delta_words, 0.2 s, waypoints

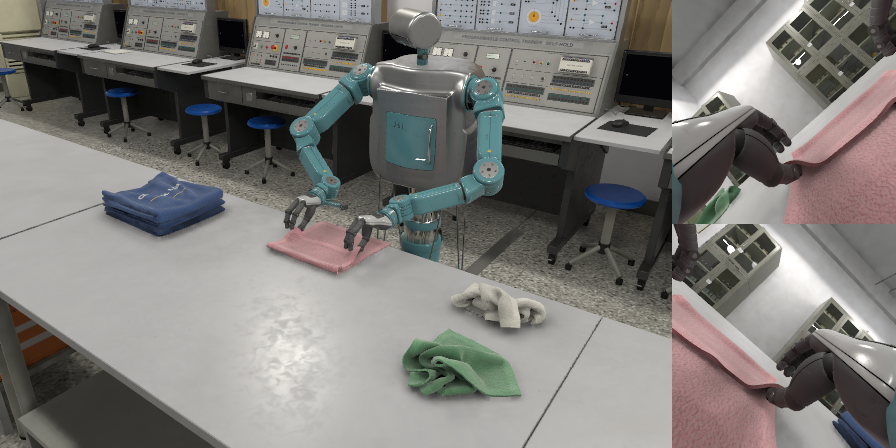R -132 758 1596, -40 69 -60, -38 -72 -58, 30, tips 15 24 124, 21 69 125, 4 70 125. L 44 758 1459, -48 70 -53, 47 72 51, 31, tips 15 -24 124, 21 -69 125, 4 -70 125. Base. Camera 1598, 0 42 91, 100 0 0

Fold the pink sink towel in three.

R right 9 up 1 away 13 open 1t500500500i500501500m500501500 L right 10 away 12 close 1t500500500i500500500m500500500 B500500500
